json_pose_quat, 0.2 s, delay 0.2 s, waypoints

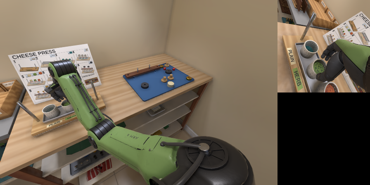R 653 17 963, 3 -4 -100, 84 54 0, 50, tips 15 13 124, 24 78 126, 7 79 125, -10 41 62. Base. Head -38 41. Camera 116 -52 1352, 59 -46 -66, -61 -79 0
{"arm": {"position": [0.653, 0.017, 0.963], "rotation": [0.024, 0.481, 0.876, -0.012], "gripper": 0.050, "thumb": [0.015, 0.013, 0.124], "index": [0.024, 0.078, 0.126], "middle": [0.007, 0.079, 0.125], "ring": [-0.010, 0.041, 0.062]}, "base": [0.000, 0.000, 0.000], "head": [-0.661, 0.721]}

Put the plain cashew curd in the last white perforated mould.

{"arm": {"position": [0.653, 0.017, 0.966], "rotation": [0.025, 0.482, 0.876, -0.013], "gripper": 0.053, "index": [0.024, 0.081, 0.126], "middle": [0.007, 0.081, 0.125], "ring": [-0.010, 0.040, 0.066]}, "head": [-0.658, 0.722]}
